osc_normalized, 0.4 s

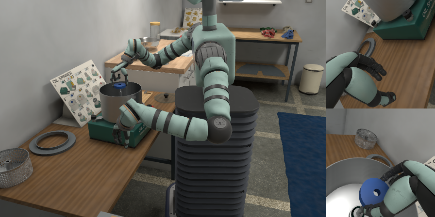R 449 4 1014, -12 29 -95, 96 27 -3, 32, tips 13 9 104, 13 71 105, 5 37 53. L 379 377 910, 0 0 -100, -71 71 0, 33, tips 12 -17 105, 20 -62 105, 5 -62 105. Base. Camera 179 1286 1501, 4 -90 -43, -100 -4 -1

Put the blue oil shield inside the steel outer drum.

[-0.015, 0.004, -0.131, -0.010, 0.020, 0.000, 0.57, 0.010, -0.002, 0.005, 0.000, 0.000, 0.000, 0.000, 0.006, -0.006, 0.000, 0.000, 0.000, 0.000, 0.000, 0.000, 0.18, 0.000, 0.000, 0.000, 0.000, 0.000, 0.000, 0.000, 0.000, 0.000, 0.000, 0.000, 0.000]
